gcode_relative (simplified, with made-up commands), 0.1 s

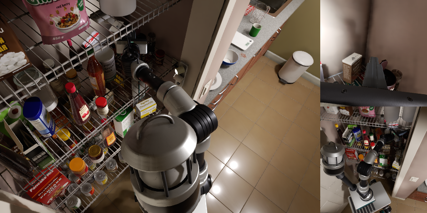R 654 284 593, 98 6 -19, 6 -100 0, 0. Camera -187 204 1248, 54 -7 -84, 0 -100 8

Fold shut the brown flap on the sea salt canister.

G91 G1 X-2.7 Y-4.5 Z-2.5 A-0.1 B0.9 C-0.1 S0.0
